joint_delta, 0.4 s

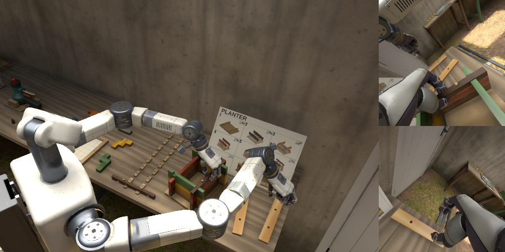R joints 89 27 -85 46 49 -89 84, 747 -363 995, 0 0 -100, 41 -91 0, 54, tips 15 12 124, 24 81 125, 6 81 125, -10 40 66, -22 39 59. L joints 87 11 -87 70 99 -55 -19, 602 -105 980, 0 -3 -100, -27 96 -2, 10, tips 14 -33 124, 24 -58 126, 7 -58 125, -10 -43 56, -22 -42 51. Torso joints 678. Base. Camera -14 -735 1994, 47 60 -64, 80 -60 2

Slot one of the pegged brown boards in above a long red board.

R501500500501500499500501t500500500i500500500m500500500l501500499 L522506511513508481513509t500505500i500492500m500494500r500501502l501500500 B500500500
